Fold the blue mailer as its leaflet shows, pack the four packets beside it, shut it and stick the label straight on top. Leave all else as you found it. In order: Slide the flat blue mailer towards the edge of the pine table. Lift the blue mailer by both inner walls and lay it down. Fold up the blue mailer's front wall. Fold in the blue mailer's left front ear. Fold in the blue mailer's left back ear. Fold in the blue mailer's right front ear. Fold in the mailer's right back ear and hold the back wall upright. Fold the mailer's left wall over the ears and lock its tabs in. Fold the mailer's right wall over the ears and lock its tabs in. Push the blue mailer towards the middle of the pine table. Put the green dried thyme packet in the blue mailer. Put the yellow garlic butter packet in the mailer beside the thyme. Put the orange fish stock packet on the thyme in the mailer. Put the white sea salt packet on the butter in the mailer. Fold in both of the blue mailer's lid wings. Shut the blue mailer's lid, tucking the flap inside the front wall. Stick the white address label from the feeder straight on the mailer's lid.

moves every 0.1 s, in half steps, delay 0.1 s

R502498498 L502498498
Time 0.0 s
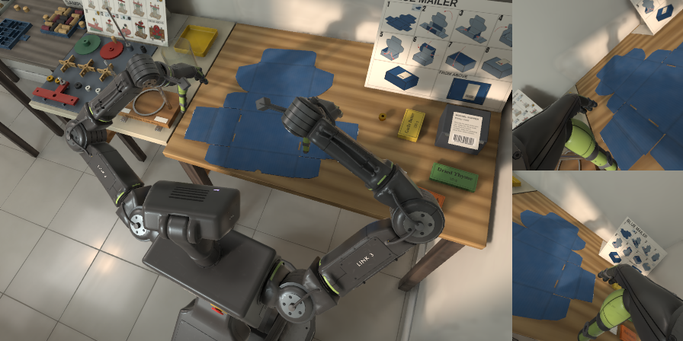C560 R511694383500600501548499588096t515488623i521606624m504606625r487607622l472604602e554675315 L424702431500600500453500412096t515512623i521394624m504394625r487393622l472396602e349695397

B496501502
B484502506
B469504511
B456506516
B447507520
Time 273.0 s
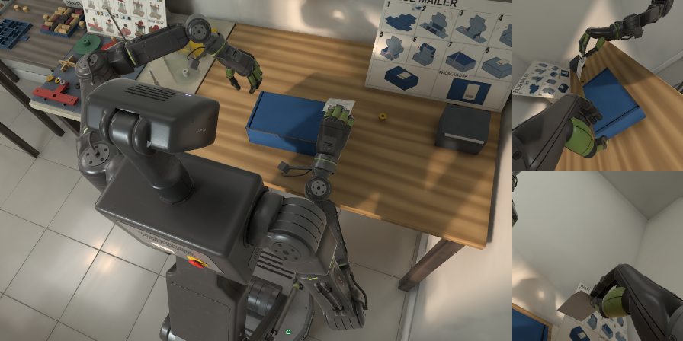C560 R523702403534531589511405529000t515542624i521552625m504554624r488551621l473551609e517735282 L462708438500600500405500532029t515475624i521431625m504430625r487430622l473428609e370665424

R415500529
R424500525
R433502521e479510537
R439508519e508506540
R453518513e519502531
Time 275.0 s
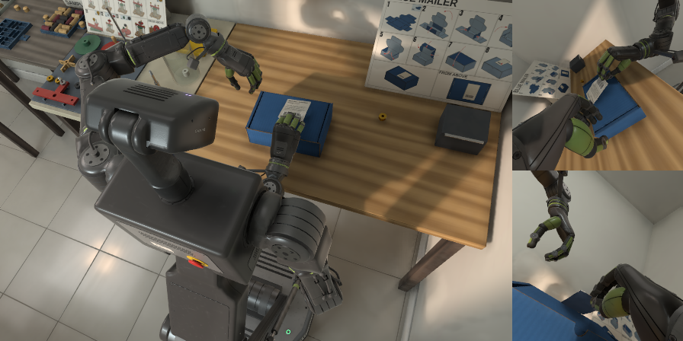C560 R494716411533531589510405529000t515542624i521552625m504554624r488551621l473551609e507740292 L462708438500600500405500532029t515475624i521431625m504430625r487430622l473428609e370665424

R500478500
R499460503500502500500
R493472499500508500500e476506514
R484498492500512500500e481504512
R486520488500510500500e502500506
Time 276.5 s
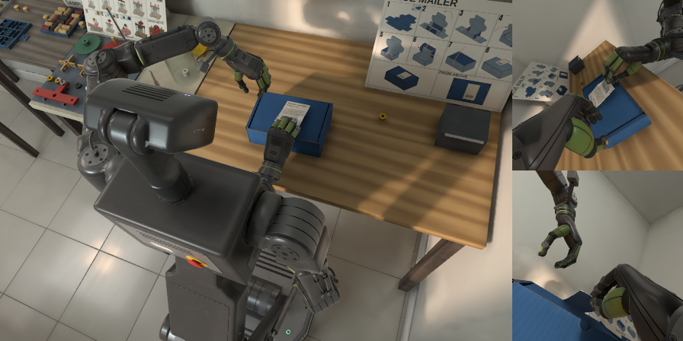C560 R492718409539531587512405528000t515541624i520552625m504554624r488551621l473551609e505740292 L468709436500600500406500533029t515475624i521431625m504430625r487430622l473428609e375665425

R499510492 L575518471500502500500
L573516472
L573516472e571502503
L571516473
L559518476502502499500
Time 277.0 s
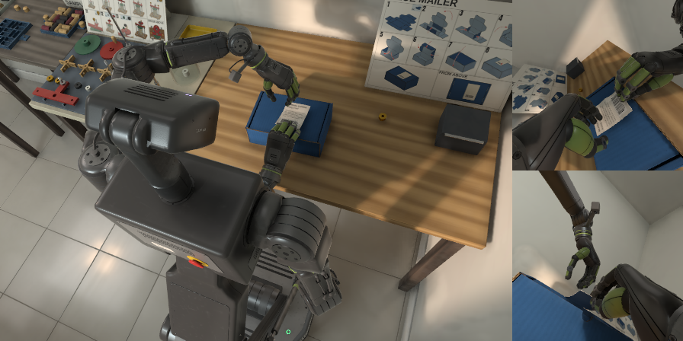C560 R491720408539531587512405528000t515541624i520552625m504554624r488551621l473551609e506740291 L491715428499600499406499534029t515475624i521431625m504430625r487430622l473428609e394666427

L544522482
L524524490
L508522494
L499522498
L497522497
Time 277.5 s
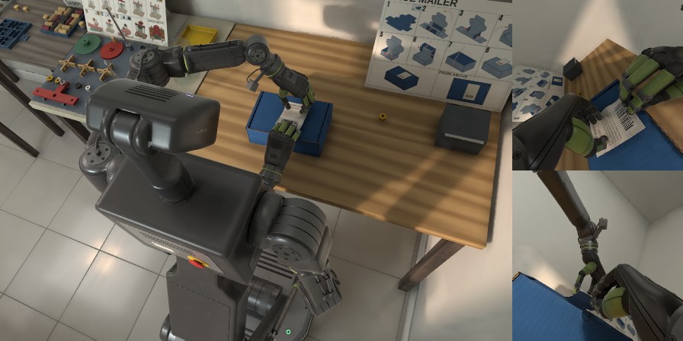C560 R492720408539531587513405528000t515541624i520552625m504554624r488551621l473551609e506740291 L499721425499600500406499535029t515475624i521431625m504430625r487430622l473428609e404670427

L498512496
hold
L499504498
hold
R500498500498500501500t502508498i500494498m500498500
R500496500485500506500t501503499i500498499m500499500 Li500498501
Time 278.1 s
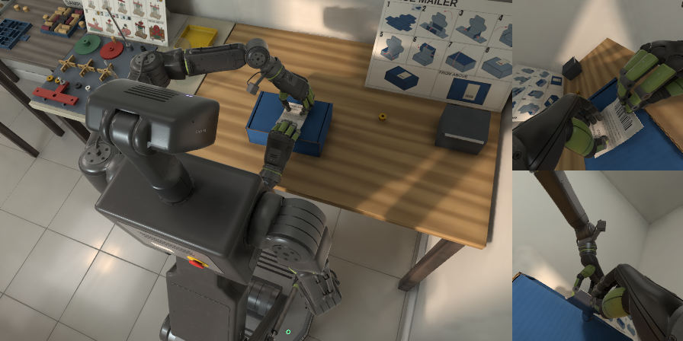C560 R492720408539531587512405528000t515541624i520552625m504553624r488551621l473551609e506740291 L499723425500600500406500534029t515475624i521432625m504431625r487430622l473428609e404671426

R502492499473502513500t500499500i500501500m500501500r500501500l500501500e472500496
R503488501469500515500t500497500i500503500m500503500r500504500l500504500e484502513 Li500497501
R502488504467500514500t500495500i500505500m500506500r500506500l500506500e497506529
R502490506467500514500t499489500i500511500m500508500r500512500l500514500e504506546
R503490507467500516500t499489500m500507501r500510501e511504558
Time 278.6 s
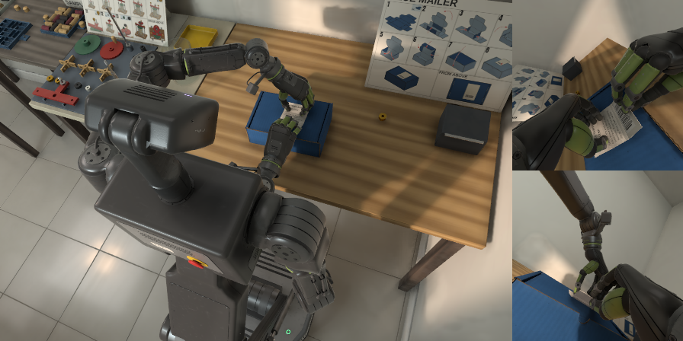C560 R492719408535550579521414546001t516539624i521554625m504555624r488553621l473553609e502741294 L499723425500600500406500534029t515475624i521432625m504431625r487430622l473428609e404671426

R501494508466498516500t499490500m500505501l500509500e512504566 Li500497500
R501496508465498515500t499493500e513500573
R501496508467498514500r500501500e512496577
R502496506467500514500t500498500e511492578
R502498504467500514500t501500500e509490579
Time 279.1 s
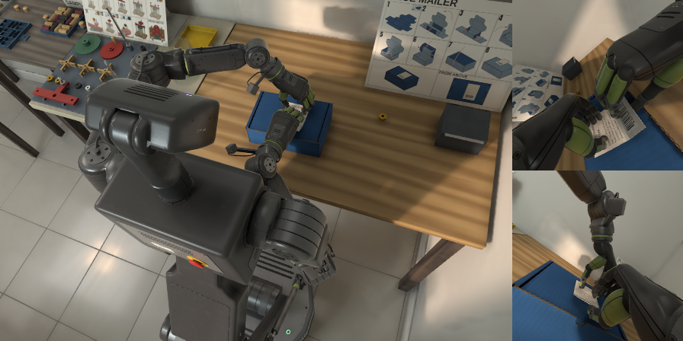C560 R493719410525578557532438572024t514525624i521564625m504564625r488564622l473567609e505741312 L499723425500600500406500535029t515475624i521430625m504431625r487430622l473428609e404671426

R502498504469500515500t501501500
R498498496480500510500t501502500 Li500498501
R495498489t501503500
R494498485t500503500
R495498483t500503500
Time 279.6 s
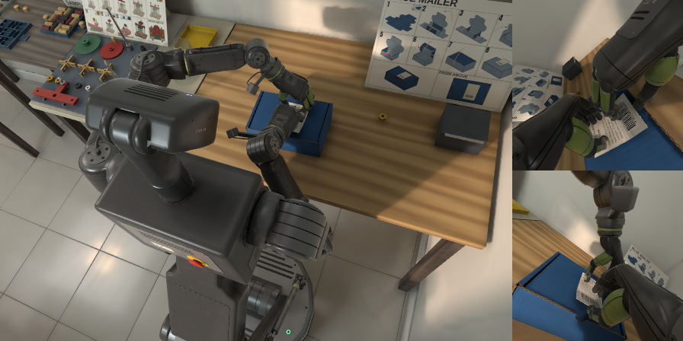C560 R492720410517591539537458583022t515527624i521564625m504564625r488564622l473567609e505740324 L499723425500600500406500535030t515475624i521430626m504431625r487430622l473428609e404671426

R495498483
R495498483
hold
hold
Li500499500
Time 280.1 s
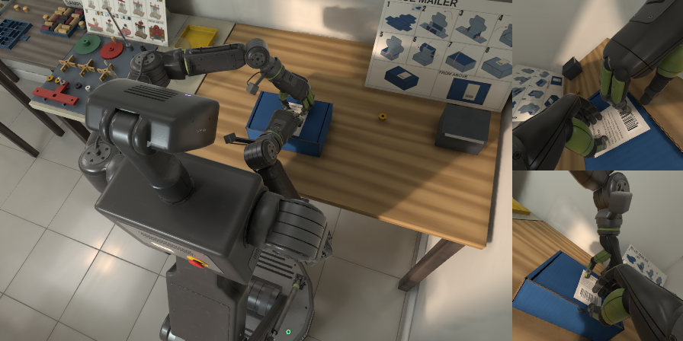C560 R491720406517591539537458583019t515529624i521564625m504564625r488564622l473567609e504740322 L499723425500600500406500534030t515475624i521430626m504431625r487430622l473428609e403671426

R499498498
R503494497t500493500i500507500m500507500r500507500l499507500
R520478490500502500500t500485500i500515500m500516500r500515500l500513500 Lm500499500
R543462484501506497500r500514500l500513500 L497500499
R574468491505518496500l500509500 L497488499i501499500
R598484501507528495500 L500478500
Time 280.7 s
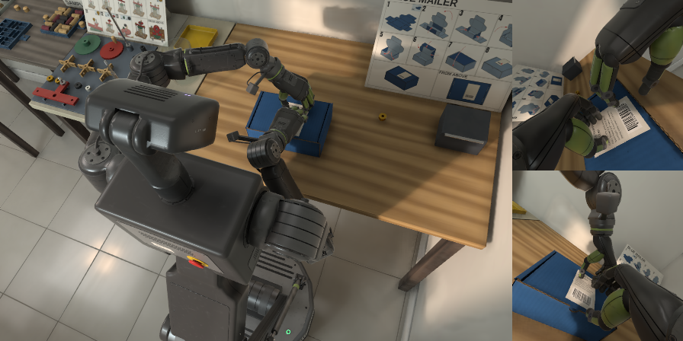C560 R496715404518590539539457582044t515518624i521577625m504577625r488577622l473578610e506739324 L499723425500600500406500535030t515475624i521430626m504430625r487430622l473428609e403671426

R610492504508534494500 L505484511i500501500
R605494502508532494500e546490490 L508500518m500501500
R563496500507520495500e534492494 L505514513
R522496500e515496500 L502518504
Re503498503 L497512499
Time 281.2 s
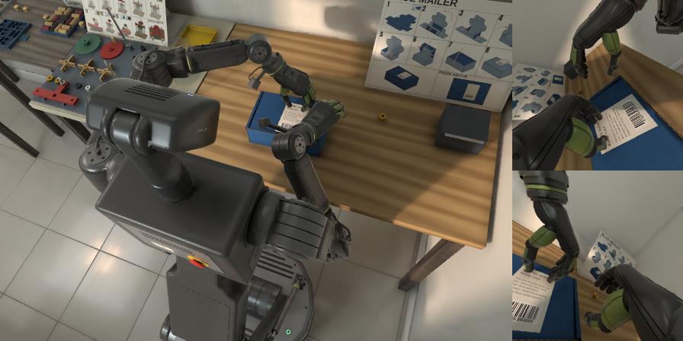C560 R521713405531587538556450567050t515515624i521579625m504580625r488580622l472582610e516738322 L501723428499600500406500535030t515475624i521430626m504431625r487430622l473428609e405671426

L496504500
L496494500
L495484493m500499501e496486502
L485484463m500499500e480484504
L475494435e467486505
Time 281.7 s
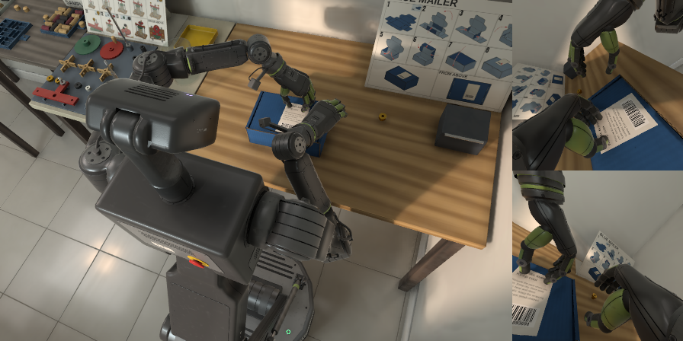C560 R521713405532586538556450566050t515515624i521579625m504580625r488580622l472582610e517737322 L500722428500600500406500535030t515475624i521430626m504431625r487430622l473428609e405671426

L479510448
L492516480
L498512496
Lm500501500
L500490500
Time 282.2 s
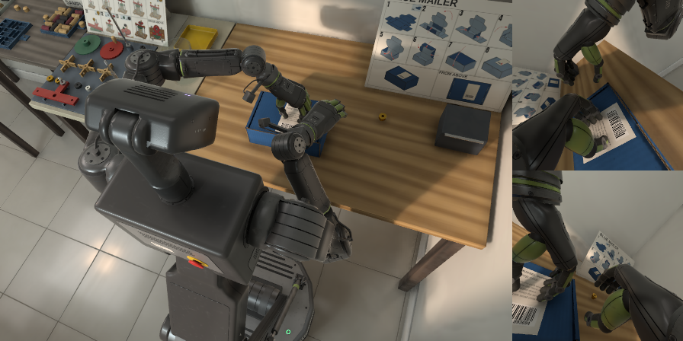C560 R521713405532586539555450566050t515515624i521579625m504580625r488580622l472582610e516737322 L497724419500600500406500534030t515475624i521431625m504430625r487430622l473428609e401670427

L498480494500500500500
L488482466
L476496441
L481510454
L493516483
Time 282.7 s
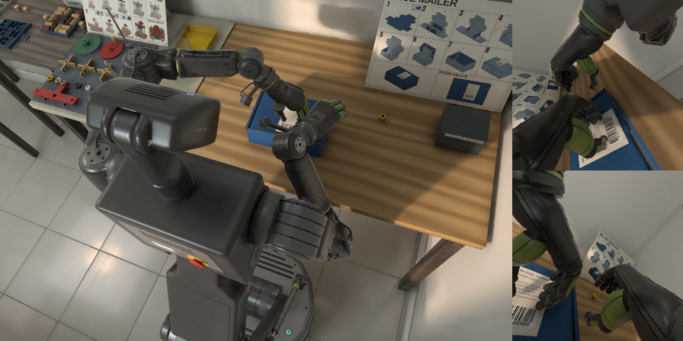C560 R521713405532586539556450566050t515515624i521579625m504580625r488580622l472582610e516737322 L494722413500600500406500534029t515476624i521431626m504431625r487430622l473428609e398668427

L498512496
hold
L499500498m500499500
hold
hold
hold
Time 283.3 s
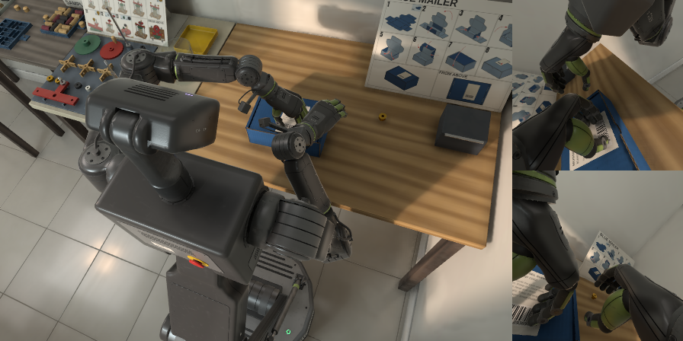C560 R521713405532586539556450566050t515515624i521579625m504580625r488580622l472582610e516737322 L494724411500600500406500534029t515475624i521431626m504431625r487430622l473428609e397669427

hold
R497500499
hold
R497498499
Lm500500501
Lt500500501
hold
L499504498
L499506498
hold
Lt500500499m500499500
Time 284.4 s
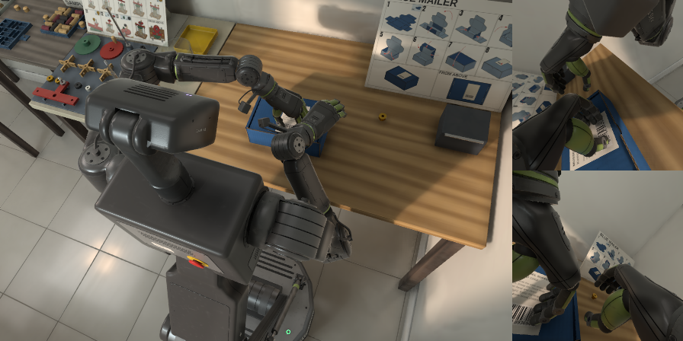C560 R521713405532586539555450566050t515515624i521579625m504580625r488580622l472582610e516737322 L494724411500600500406500534029t515476625i521431626m504431625r487430622l473428609e398669427

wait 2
L497484499t500506500i500494500m500492501r500495500l500494500e496484502
L491462504t501517499i500482499m500480500r500487500l500485500
L465452519t500515500i500485500m500484500r500487500
L433460532t500509500i500491500m500492499r500490500
L416466543i500499500
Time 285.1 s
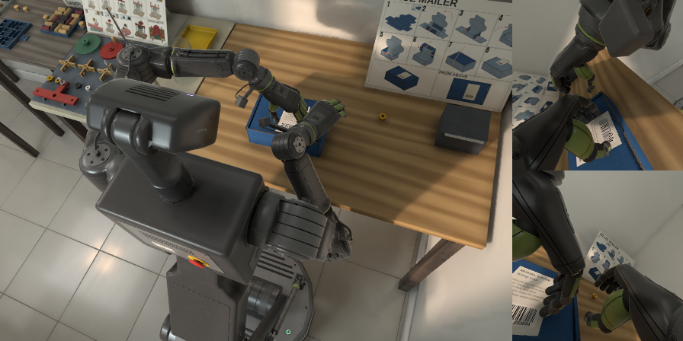C560 R521713405532586539556450566050t515515624i521579625m504580625r488580622l472582610e516738322 L491718412500600500406500535057t515489624i521417625m504416626r487419622l473415609e394666427

L411470546
L411474547e421490487
L413476547
L413472547
L418474543
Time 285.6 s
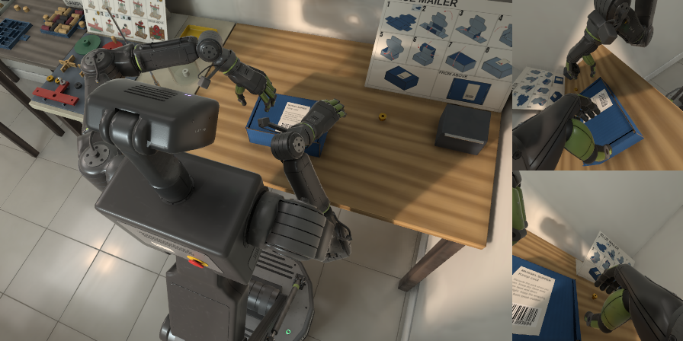C560 R521713405532586539555450566050t515515624i521579625m504580625r488580622l472582610e516738322 L467711425500600500406500534060t515491624i521416625m504415625r487415622l473413609e372664424

L450486525
L483494507
L501498497
hold
hold
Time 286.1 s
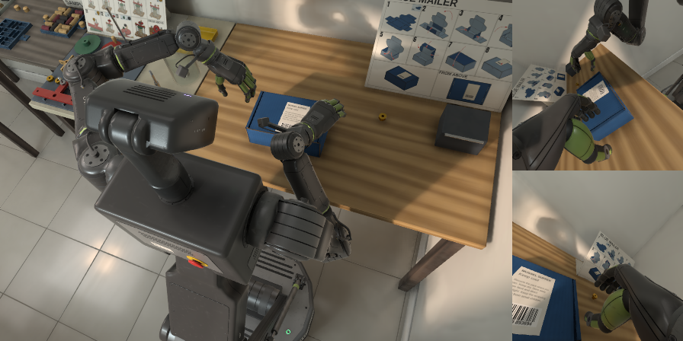C560 R521713405532586538555450566050t515515624i521579625m504580625r488580622l472582610e516738322 L456708431500600500406500535060t515491624i521416625m504415625r487415622l473413609e363664421

hold
L502498495
hold
hold
hold
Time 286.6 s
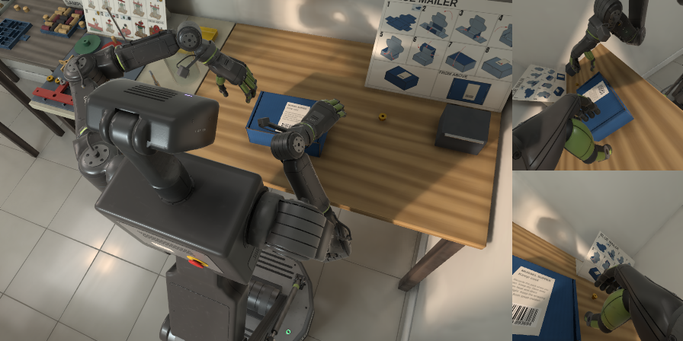C560 R521713405532586539555450566050t515515624i521579625m504580625r488580622l472582610e516738322 L456708431500600500406500535060t515491624i521416625m504415625r487415622l473413609e363664421

R501496497 L501496497
R501494497e500492500 L501492497e503488501
R501492497e499490498 L501490497
Re499492498
hold
hold
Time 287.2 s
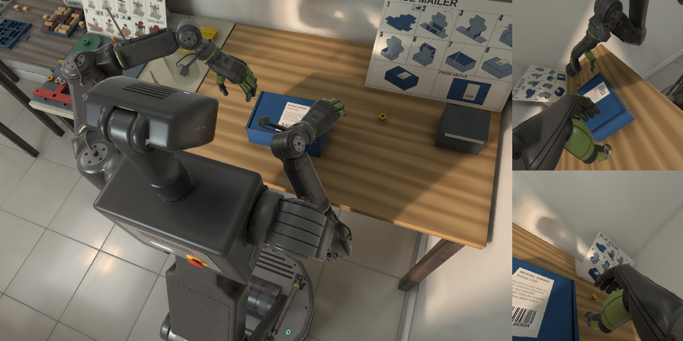C560 R521712405532587538556450566050t515515624i521579625m504580625r488580622l472582610e516736322 L456707431500600500406500535060t515491624i521416625m504415625r487415622l473413609e363662421

R502494499t500499500i500501500r500501500l500501500 L497496499t500501500i500499500r500499500l500499500
R512476508t500487500i500513500m500512500r500513500l500512498 L487488499t500508500i500492500m500492500r500492500l500495499
R523458519m500513500 L476482499l500496499
R528448525 L470476501m500494500
R525446524t500496500 L468474502l500498499
